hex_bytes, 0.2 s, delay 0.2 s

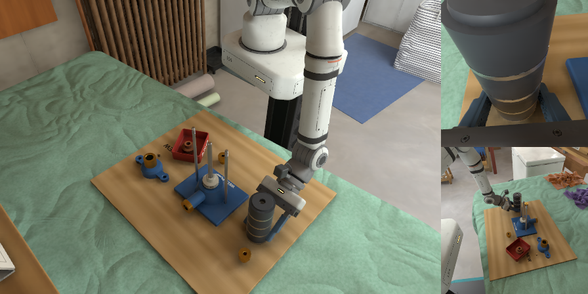R 96 711 423, -57 58 -59, -72 1 70, 59. Camera 1538, 0 71 70, 100 0 0

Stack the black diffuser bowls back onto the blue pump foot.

8C780576A8008008008EA
